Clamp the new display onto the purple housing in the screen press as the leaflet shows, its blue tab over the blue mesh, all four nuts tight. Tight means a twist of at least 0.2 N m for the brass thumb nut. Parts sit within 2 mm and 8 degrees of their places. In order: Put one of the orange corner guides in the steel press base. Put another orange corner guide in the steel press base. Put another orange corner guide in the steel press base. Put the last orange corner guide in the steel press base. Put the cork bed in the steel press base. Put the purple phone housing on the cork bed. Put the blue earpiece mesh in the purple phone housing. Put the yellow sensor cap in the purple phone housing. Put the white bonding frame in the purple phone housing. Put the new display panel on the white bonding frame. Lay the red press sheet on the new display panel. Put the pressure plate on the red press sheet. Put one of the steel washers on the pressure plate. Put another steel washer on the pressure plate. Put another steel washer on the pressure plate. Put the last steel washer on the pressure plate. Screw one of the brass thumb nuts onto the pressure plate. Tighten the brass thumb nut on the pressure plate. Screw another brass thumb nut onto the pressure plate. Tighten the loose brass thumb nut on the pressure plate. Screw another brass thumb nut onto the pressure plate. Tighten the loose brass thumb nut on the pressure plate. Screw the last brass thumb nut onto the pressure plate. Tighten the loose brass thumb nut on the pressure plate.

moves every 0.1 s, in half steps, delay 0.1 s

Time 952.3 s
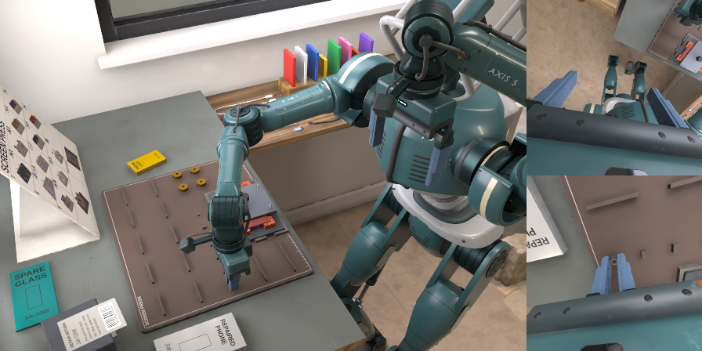C539 R481731440500600501460499592011e486677515 L552628415500600500444499583110e618605399

R503456510500508500500
R508440537500518500500
R513434569500526500500
R516444593500530500500
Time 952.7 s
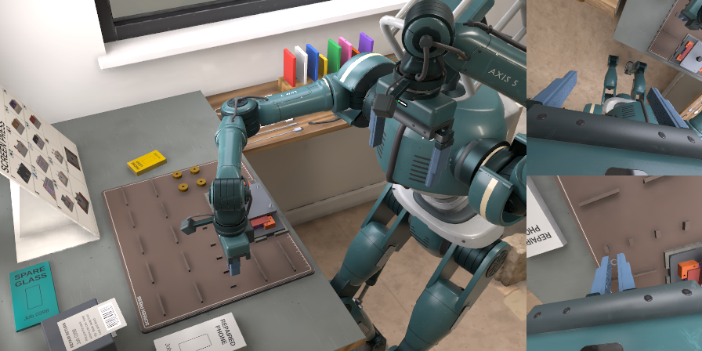C539 R482719448500600500472500596011e483672523 L552628415500600500444499583110e618605399

R519464606500532498500
R521480610500532498500
R522490614502532498500
R522494614502532498500
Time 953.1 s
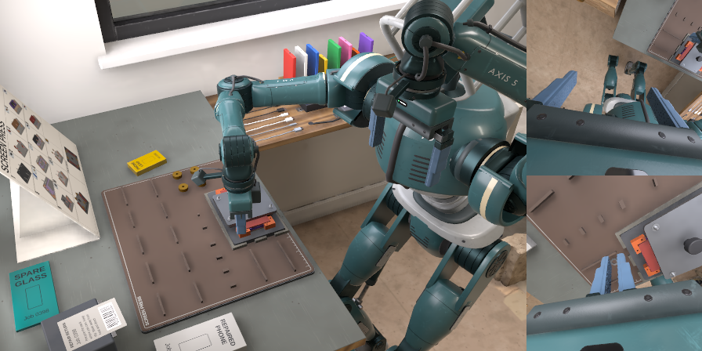C539 R487714471500600500495500600011e481671546 L552628415500600500444499583110e618605399

R522498616502532498500
R522502616502530500500
R522506616502532500500
R523514612500532498500
